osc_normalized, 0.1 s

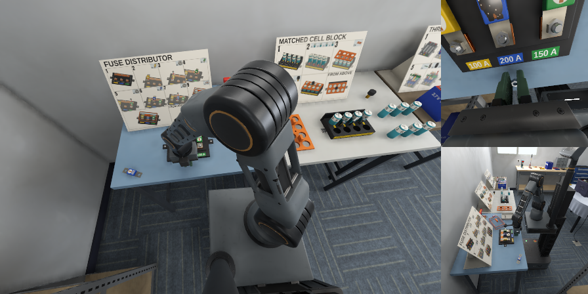R 302 275 34, 0 -1 -100, 7 -100 1, 12. Base. Head -4 60. Camera 6 162 649, 50 -3 -87, -7 -100 0

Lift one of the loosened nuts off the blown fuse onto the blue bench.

[-0.009, 0.000, -0.035, 0.000, 0.000, 0.000, 1.00, 0.000, 0.000, 0.000, 0.000, 0.000]
